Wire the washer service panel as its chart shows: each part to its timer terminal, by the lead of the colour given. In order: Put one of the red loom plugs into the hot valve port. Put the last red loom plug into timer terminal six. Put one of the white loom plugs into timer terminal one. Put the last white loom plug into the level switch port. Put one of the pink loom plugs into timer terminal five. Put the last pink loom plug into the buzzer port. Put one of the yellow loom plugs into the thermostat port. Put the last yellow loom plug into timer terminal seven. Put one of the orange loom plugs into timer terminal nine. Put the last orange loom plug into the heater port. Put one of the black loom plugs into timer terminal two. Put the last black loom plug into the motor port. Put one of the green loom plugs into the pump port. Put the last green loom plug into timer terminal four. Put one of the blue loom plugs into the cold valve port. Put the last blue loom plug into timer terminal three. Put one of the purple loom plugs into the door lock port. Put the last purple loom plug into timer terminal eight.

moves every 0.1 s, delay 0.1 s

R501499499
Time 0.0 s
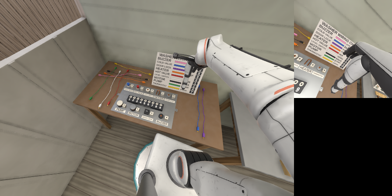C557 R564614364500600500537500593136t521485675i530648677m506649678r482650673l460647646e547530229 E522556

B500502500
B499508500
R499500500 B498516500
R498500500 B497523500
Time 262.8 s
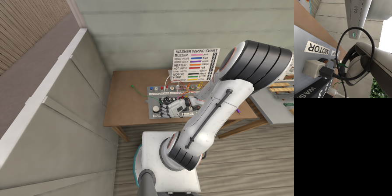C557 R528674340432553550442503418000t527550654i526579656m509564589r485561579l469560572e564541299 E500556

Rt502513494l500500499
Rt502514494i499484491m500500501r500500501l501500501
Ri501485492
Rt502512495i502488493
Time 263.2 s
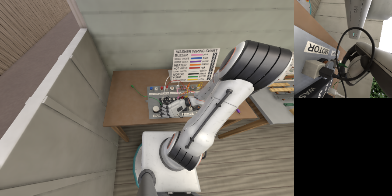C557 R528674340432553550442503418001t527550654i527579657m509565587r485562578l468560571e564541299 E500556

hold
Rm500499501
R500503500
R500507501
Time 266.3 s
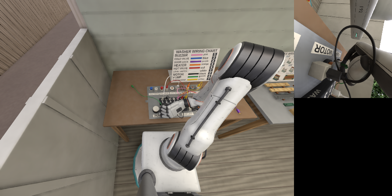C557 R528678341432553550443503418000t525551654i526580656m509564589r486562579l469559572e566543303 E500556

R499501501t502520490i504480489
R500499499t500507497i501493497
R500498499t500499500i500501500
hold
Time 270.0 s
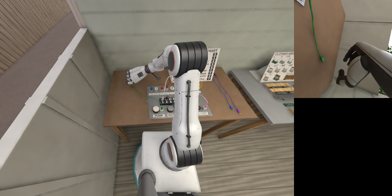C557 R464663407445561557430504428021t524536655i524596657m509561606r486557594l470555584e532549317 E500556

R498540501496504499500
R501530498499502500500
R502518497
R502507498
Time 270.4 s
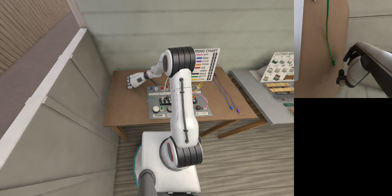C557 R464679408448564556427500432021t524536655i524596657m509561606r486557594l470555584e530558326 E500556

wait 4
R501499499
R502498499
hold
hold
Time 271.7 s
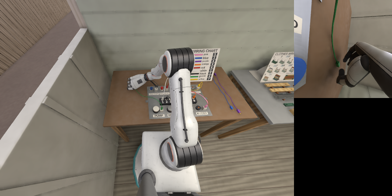C557 R464683407448564556427500432017t524539655i524593657m509561606r486557594l470555584e530560328 E500556

R500511498i500495500
R500507499t500502500i501495500
R501503499t500503500i501495500
Rt501503500i501495500
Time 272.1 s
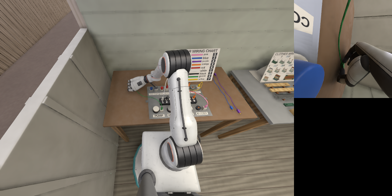C557 R463688407448564556427500432011t524542655i525589657m509561606r486557594l470555584e529563330 E500556

Rt501504500i501494500
Rt501504500
Rt500504500i501494500
Rt500503500i501494499
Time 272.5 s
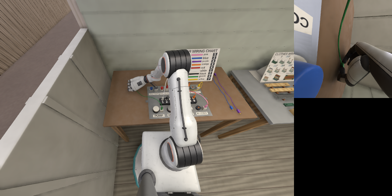C557 R463687407448564556427500432006t524547655i525586657m509561606r486557594l470555584e529563330 E500556

Rt500503500i501494499
Rt500503500i501494499
R502500500t500504500
R502495500t501504498i501494497m500500499
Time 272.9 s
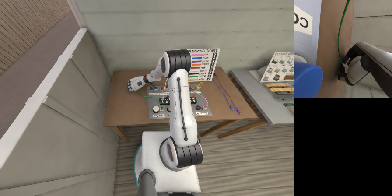C557 R463687407448564556427500432001t524550655i525583657m509561606r486557594l470555584e529563330 E500556

R501487500t502514492i503485491m500500496r500500496l500501497
R501480499t503522487i504478486m500499495l501501496
R501484498t502517491i503482490m500500495r500500496
Rt502513494i502486492m500500495r500500496l501501496
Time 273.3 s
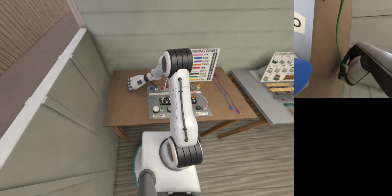C557 R464683407448564556427500432000t524552654i527581657m509561602r486557590l470556582e530560328 E500556

Rt502510495i502489494m500500495r500500496
Rm500500496r500501496l501501497
Rm500500496r500501496l500501497
Rm500500496r500501496l500501497
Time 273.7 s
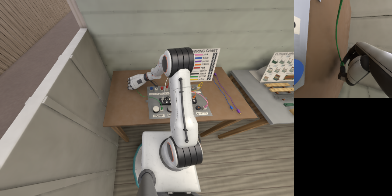C557 R464682407448564556427500432000t524551654i526581657m509561596r486557586l470557578e530559327 E500556

R501497499m500501496r500501496l500501497
R501488499
R502476499500501500500m500502498r499502498l500501498
R505465497498502500500
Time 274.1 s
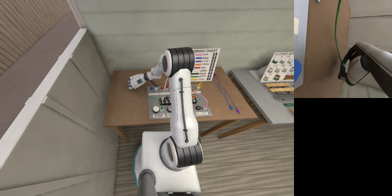C557 R464680407448564556427500432000t524551654i526581657m509562591r486559581l470558574e530558326 E500556

R509457495497503501500
R512450493495504501500t502512495i502488493m500501499r500501499
R514444492494506502500t502514493i503485491
R515441492492507502500t503517491i504483489
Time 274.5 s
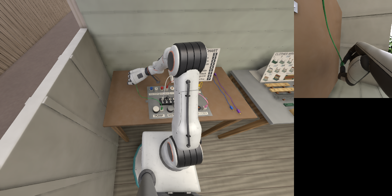C557 R466665406450566556424497435000t524551654i526581657m509564590r486560580l469559572e533548316 E500556

R516442492491507501500t503520490i504480488
R519442491490508501500t503522488i503478486
R524445488489510501500t504524487i502476484
R533455484486512501500
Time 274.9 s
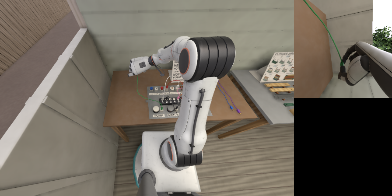C557 R474636402455573552417487446000t524552653i528581656m509564589r486561580l469559572e537538300 E500556

R542466480483514500500
R545481478481515500500
R547491478479516500500
R547497479478517500500
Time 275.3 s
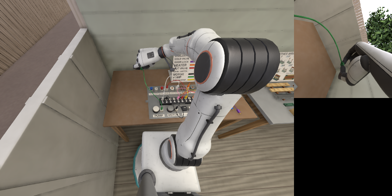C557 R491622393465584542408477469000t523552654i526581657m509564589r486561580l469559572e541532286 E500556

R546499480478517500500
R546500480478518500500
R545500480479518500500
R545500480480518501500
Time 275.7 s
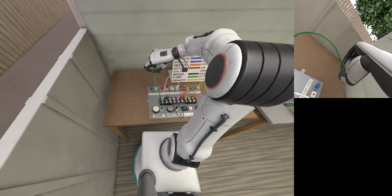C557 R512621383472594521404471503000t523552654i526581657m509564589r486561580l469559572e544531280 E500556

R545502481480518501500
R544505481480519501500
R543508482479518501500
R541513483479517502500
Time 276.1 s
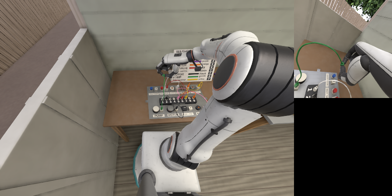C557 R531622374472596500411474538000t523552654i526581657m509564589r486561580l469559572e546530277 E500556

R540520485479517503500
R535529486478515505500
R530537490477513506500
R522546494477509506500
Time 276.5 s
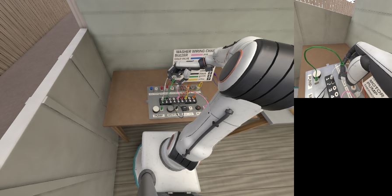C557 R547630366463590478426486565000t523552654i526581657m509564589r486561580l469559572e553532283 E500556

R515554497479506506500
R507559499487503504500
R502560500495500502500
R502554500499498500500
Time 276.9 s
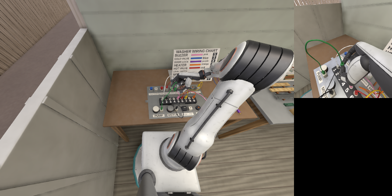C557 R553651363452576457433500575000t523552654i526581657m509564589r486561580l469559572e565542300 E500556

R505545500
R511529500502501497500t505526485i506474483
R515515501503502497500
R511505501502502498500
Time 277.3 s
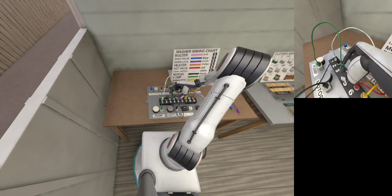C557 R556671363452576456433500574000t523552654i526581657m509564589r486561580l469559572e572551310 E500556

Rt505525487i506475485
Rt504521490i505478488m500500498r499502498l500501499
Rt504517492i504482490m500501497r499501497l500501498
Rt503513494i503486492r499502498l500501498
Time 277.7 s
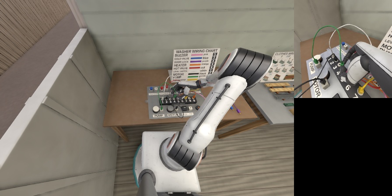C557 R559673364452577458434500575000t523552654i526581657m509564589r486561580l469559572e574552310 E500556

Rm500500501r500501499l501500500
Rm500499502r500500501
hold
hold
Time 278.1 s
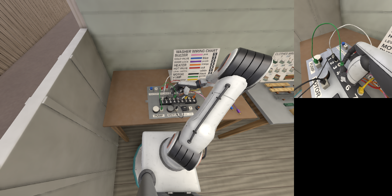C557 R559673364453577458434500575000t524551654i526581657m509565588r486562578l469560571e574551310 E500556

hold
hold
hold
hold
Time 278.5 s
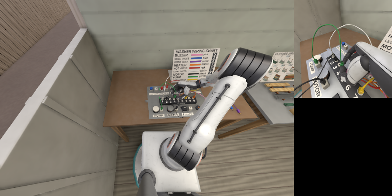C557 R559673364453577458434500575000t524551654i526581657m509565588r486562579l469560571e574551310 E500556

R499504499503500502500
R499507500505500503500
R500507500t503515494i503485492m500499501l500499501
R500505499501500501500t503517492i503482490
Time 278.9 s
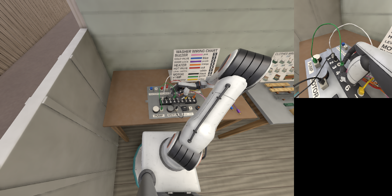C557 R559675364451578461434495575000t524551654i526581657m509565588r486562579l469560571e575553310 E500556

R500505499t502513494i501486492
R500505499t502516493i502484491
R500504499t503519491i504481489
Rt503522489i505479487
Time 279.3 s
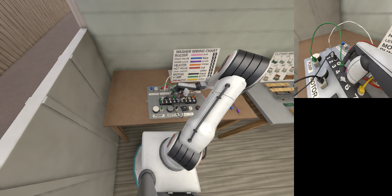C557 R559676365450578461434495575000t525551654i526581657m509564589r485562579l468559572e576554311 E500556

Rt503524487i505477485
Rt504527485i506474483
Rt504528484i506473482
hold
R499504499
R500508498
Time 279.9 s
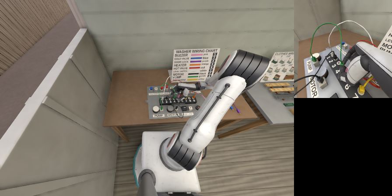C557 R559677365450578461434495575000t525551654i526581657m509564589r485562579l468559572e576554312 E500556

R500510497
R499511497
R499509497
R499509496
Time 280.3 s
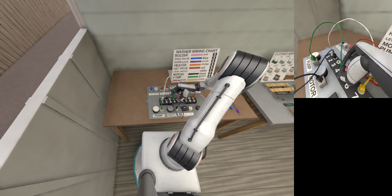C557 R559679365450578462434495575000t526551654i526581657m509564589r485562579l468559572e577555313 E500556

hold
hold
R499504498
R499500499
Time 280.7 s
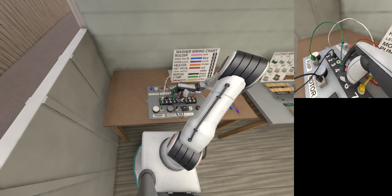C557 R559679365451578462434495575000t526551654i526581657m509564589r485562579l468559572e577555313 E500556

R500499499
R500499499
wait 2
Rt502524487i505477485m500500501r500499501l501500501
Rt500509495i502491493m500499507r500498506l502498505
Rt499492499i499509498m500498512r500497511l502497510
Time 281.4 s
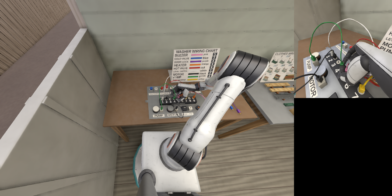C557 R559679365450578461434495575000t526551654i526581657m509564589r486561579l468559572e577555312 E500556

Rt498485502i498516500m500498512r500497511l501498506
Rt498483503i498517501m499501508
Rt499490501i499508501m499500506r500500503l500500502
Rt500498499i500501500m499501506r500500502
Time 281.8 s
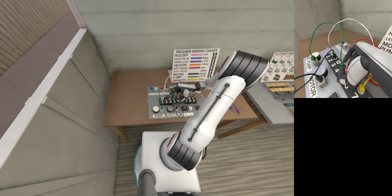C557 R559679365450578461434495575019t524538656i524596656m509562602r486557591l469556580e577555312 E500556

Rm500500505r500500502l501500502
Rt500502500l501500502
Rt500501500
Rl500499502
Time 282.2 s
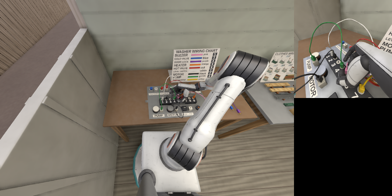C557 R559679365450578461434495575022t524536655i524597656m509562608r486557594l470556583e577555312 E500556

Rm500501500
hold
R502495500m500501499
R506487504501501500500m500500499
R507475505m500500499
R505464503m500500499
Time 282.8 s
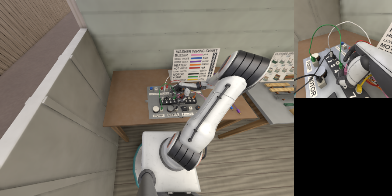C557 R561675366450578462434494575023t524535655i524597656m509562607r486557594l469555585e576554311 E500556

R500453500m500500499
R492446494501499499500
R488444490504499497500
R487445489509499494500
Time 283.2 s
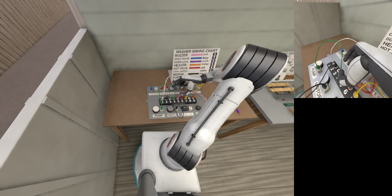C557 R560654365452580464434494575022t524536655i524597656m509562606r486557594l469555585e570545302 E500556

R489447490512499491500
R496445496516500489500
R506444504518501488500
R517448513517502488500
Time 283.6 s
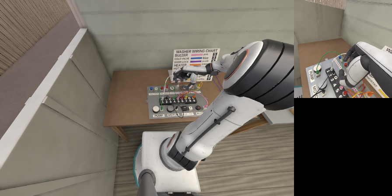C557 R558631364465592483433488573022t524536655i524597656m509562606r486557594l469555585e555532282 E500556

R524455519515502489500
R525463521513502491500
R522472517510502493500
R519487511505502496500
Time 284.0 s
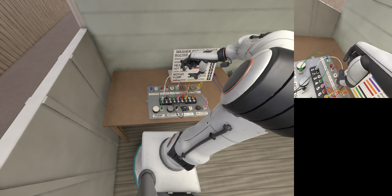C557 R568613373480598505433483572022t524536655i524597656m509562606r486557594l469555585e547529270 E500556

R515499505502501498500
R508503502
hold
hold
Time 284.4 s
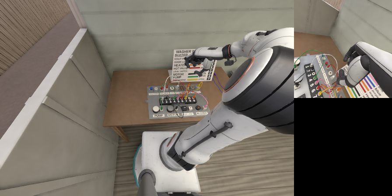C557 R574611376483598508433482572022t524536655i524597656m509562606r486557594l469555585e548530271 E500556

R500499499
R504496497500501500500
R511494495501503500500
R519501493502510501500
R526510490503518501500
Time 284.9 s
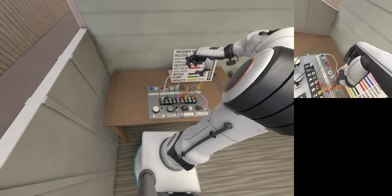C557 R576610375483598509435482574022t524536655i524597656m509562606r486557594l469555585e548529271 E500556

R531516488504523500500
R533519487505526499500
R534522487504527497500
R534522487504527494500
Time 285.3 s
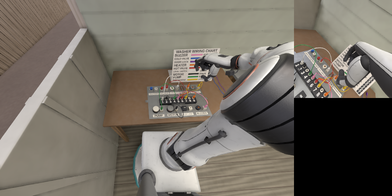C557 R589616371486597520462476590022t524536655i524597656m509562606r486557594l469555585e544529264 E500556

R534522488503528492500
R535522487501528490500
R535523488499527489500
R536524488497526487500
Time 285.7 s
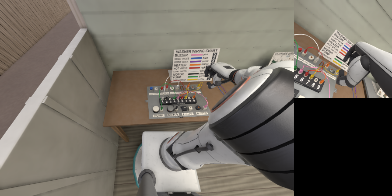C557 R603625367501596526495474596022t524536655i524597656m509562606r486557594l469555585e536529258 E500556

R538525489495525486500
R536523490493523487500
R526517493493517490500
R515509497495510493500
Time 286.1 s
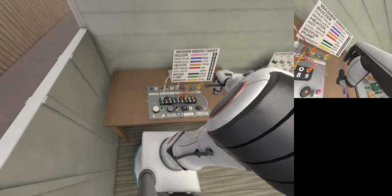C557 R623637361528595514530478593022t524536655i524597656m509562606r486557594l469555585e537529258 E500556

R510503499496506494500
R508504498496506495500
R508506497496506497500
R509506498496505498500
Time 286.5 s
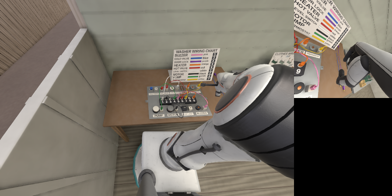C557 R629641360537593504540481589022t524536655i524597656m509562606r486557594l469555585e539529260 E500556

R510505498496505497500
R512506498495507496500
R522513497491513493500
R532520495487519491500
